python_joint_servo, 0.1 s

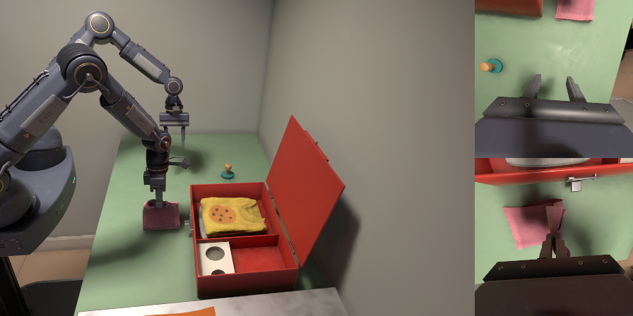R joints -34 59 -13 94 -20 41 42, 456 -25 98, 0 -12 -99, 0 -99 12, 6. L joints 20 39 12 89 -17 52 -91, 510 263 166, 0 -24 -97, -100 0 0, 51. Torso joints 578. Base. Camera 510 -936 815, 18 84 -51, 98 -17 7
right.servo_j([-0.593, 1.028, -0.229, 1.643, -0.344, 0.722, 0.740])
right.gripper.move(0.006)
left.servo_j([0.348, 0.686, 0.203, 1.556, -0.294, 0.908, -1.580])
left.gripper.move(0.051)
torso.move(0.578)
base.move(0.000, 0.000, 0.000)

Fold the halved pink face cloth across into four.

right.servo_j([-0.644, 1.075, -0.243, 1.594, -0.344, 0.771, 0.782])
right.gripper.move(0.005)
left.servo_j([0.365, 0.693, 0.211, 1.533, -0.283, 0.926, -1.601])
